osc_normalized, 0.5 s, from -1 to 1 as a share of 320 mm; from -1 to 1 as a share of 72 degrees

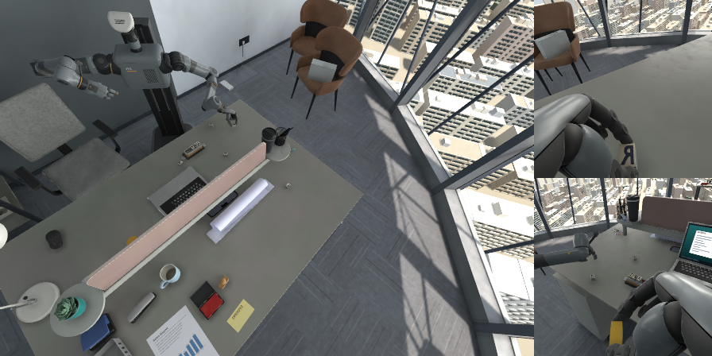R 372 -121 380, -57 24 -79, 56 82 -15, 11, tips 17 27 123, 25 65 125, 6 45 64, -14 43 57. L 366 561 51, 41 13 -90, 47 -88 9, 10, tips 16 -28 123, 25 -66 125, 6 -44 68, -13 -40 60. Base. Camera 1590 454 1358, -48 18 -86, 19 98 10

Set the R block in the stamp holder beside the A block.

[0.000, 0.000, 0.000, 0.000, 0.000, 0.000, 1.00, 0.000, 0.000, 0.000, 0.000, 0.000, 0.000, 0.000, 0.000, 0.000, 0.000, 0.000, 0.000, 0.154, -0.242, 0.105, -0.005, -0.003, -0.251, 1.00, 0.000, 0.000, 0.000, 0.000, 0.000, 0.000, 0.000, -0.003, -0.010, 0.000, -0.003, -0.005, 0.000, 0.000, 0.000]
